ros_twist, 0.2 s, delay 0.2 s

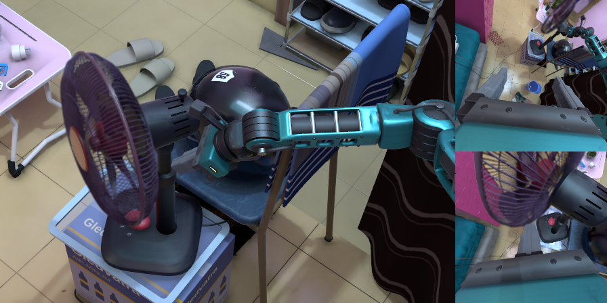R 493 -613 851, 63 -24 -74, -36 -93 0, 0. L 373 35 1076, 27 -70 -66, -69 -62 38, 94. Camera 567 208 1986, -12 -59 -80, -99 13 5

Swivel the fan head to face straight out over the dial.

right_twist: {linear: {x: 0.081, y: 0.009, z: 0.002}, angular: {x: -0.04, y: -0.01, z: 0.04}}
right_gripper: {position: 0.000}
left_twist: {linear: {x: 0.000, y: 0.000, z: 0.000}, angular: {x: 0.00, y: 0.00, z: 0.00}}
left_gripper: {position: 0.094}
